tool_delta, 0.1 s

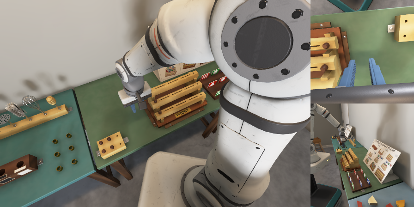R -72 533 330, 0 100 1, -89 0 -47, 26. Camera 673, 0 83 55, 100 0 0

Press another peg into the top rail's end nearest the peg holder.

R510553505499500500500
